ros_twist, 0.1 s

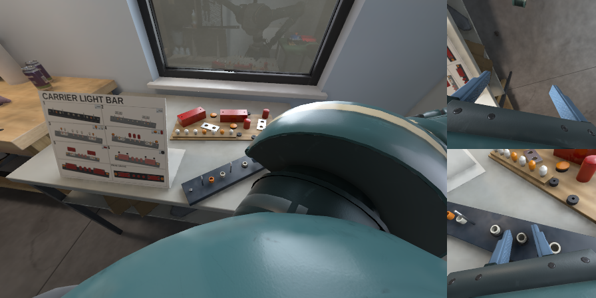R 213 -445 42, 77 7 -64, 10 -99 2, 36. L 482 231 285, 0 0 -100, 0 100 0, 110. Base. Head -52 46. Camera 79 -63 474, 43 -55 -72, -78 -62 0

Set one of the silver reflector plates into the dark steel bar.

right_twist: {linear: {x: 0.041, y: -0.063, z: 0.142}, angular: {x: -0.68, y: 0.36, z: 0.62}}
right_gripper: {position: 0.056}
left_twist: {linear: {x: 0.000, y: 0.000, z: 0.000}, angular: {x: 0.00, y: 0.00, z: 0.00}}
left_gripper: {position: 0.110}
cmd_vel: {linear: {x: 0.000, y: 0.000}, angular: {z: 0.00}}
head: {pan: 0.00, tilt: 0.00}
